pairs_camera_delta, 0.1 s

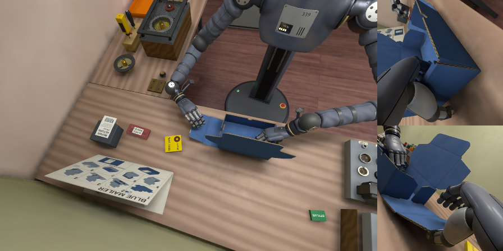R 54 -23 959, 48 78 40, 34 25 -91, 58, tips 14 10 124, 21 83 126, 4 83 125, -12 84 122, -28 86 109. L 378 92 912, -3 72 69, 96 22 -19, 56, tips 15 -9 124, 19 -78 124, 4 -84 125, -13 -84 122, -27 -87 109. Base. Camera 929, -11 -39 -91

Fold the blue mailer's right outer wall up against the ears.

R: position x=+5 y=-2 z=-19 rotation rx=+4.7 ry=-4.0 rz=-0.5 grip=-1 thumb thumb_x=+0 thumb_y=+0 thumb_z=+0 index index_x=+0 index_y=+1 index_z=+0 middle middle_x=+0 middle_y=+0 middle_z=+0 ring ring_x=+0 ring_y=+0 ring_z=+0 little little_x=+0 little_y=+0 little_z=+0 | L: position x=+4 y=+8 z=+13 rotation rx=+0.2 ry=+1.6 rz=-1.1 grip=+7 thumb thumb_x=+0 thumb_y=+0 thumb_z=+0 index index_x=+3 index_y=-13 index_z=+2 middle middle_x=+0 middle_y=+0 middle_z=+0 ring ring_x=+0 ring_y=+0 ring_z=+0 little little_x=+0 little_y=+0 little_z=+0 | base forward=+0 left=+0 turn_left=+0.0
